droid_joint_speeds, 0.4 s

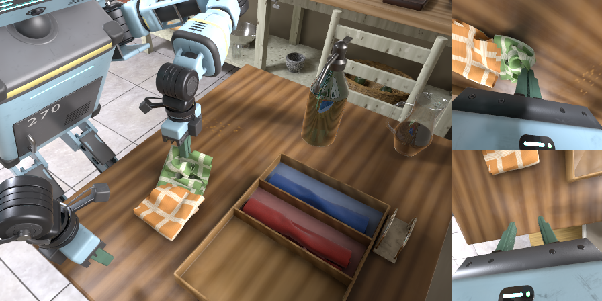R joints 138 51 -101 107 107 -75 -37, 509 -205 860, 0 26 -97, 100 2 0, 45. L joints 145 32 -110 116 -77 74 93, 448 112 836, 0 -2 -100, -23 97 -2, 2. Torso joints 287. Base. Camera 897 -307 1446, -43 56 -71, 80 60 0

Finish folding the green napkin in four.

[0.00, 0.00, 0.00, 0.00, 0.00, 0.00, 0.00, 0.59, 0.10, -0.15, 0.06, -0.13, 0.18, 0.11, -0.05, 1.00, -0.002, 0.000, 0.000, 0.000]
